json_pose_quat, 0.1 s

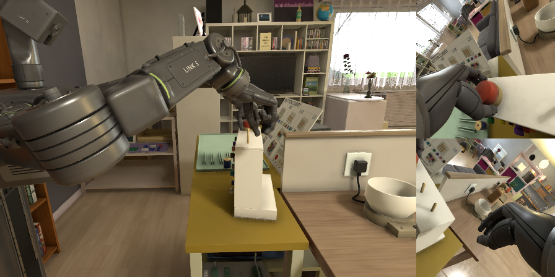R 580 -281 1063, 15 0 -99, 99 -3 15, 6, tips 12 30 105, 20 48 105, 5 48 105, -8 34 56, -17 33 50. L 667 -35 1010, 2 -1 -100, -97 -23 -2, 38, tips 11 -15 104, 21 -66 105, 4 -65 105, -9 -36 47, -18 -35 43. Base. Camera 308 -769 1200, 27 92 -27, 96 -29 -2
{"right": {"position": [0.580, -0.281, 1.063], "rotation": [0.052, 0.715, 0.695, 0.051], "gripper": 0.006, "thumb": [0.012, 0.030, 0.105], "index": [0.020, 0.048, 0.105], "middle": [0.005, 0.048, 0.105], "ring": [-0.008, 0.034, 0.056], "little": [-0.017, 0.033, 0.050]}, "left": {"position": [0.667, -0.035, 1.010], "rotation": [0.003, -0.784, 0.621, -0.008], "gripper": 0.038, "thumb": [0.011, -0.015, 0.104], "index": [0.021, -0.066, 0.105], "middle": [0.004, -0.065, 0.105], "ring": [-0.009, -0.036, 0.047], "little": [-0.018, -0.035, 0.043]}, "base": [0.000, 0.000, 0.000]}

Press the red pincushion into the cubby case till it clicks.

{"right": {"position": [0.583, -0.282, 1.061], "rotation": [0.051, 0.715, 0.695, 0.050], "thumb": [0.012, 0.031, 0.104], "index": [0.019, 0.048, 0.105], "middle": [0.005, 0.049, 0.105], "ring": [-0.008, 0.034, 0.055]}, "left": {"position": [0.669, -0.036, 0.999], "rotation": [0.003, -0.784, 0.621, -0.001], "gripper": 0.023, "thumb": [0.017, -0.048, 0.093], "index": [0.018, -0.046, 0.101], "middle": [0.005, -0.048, 0.100], "little": [-0.018, -0.034, 0.044]}}
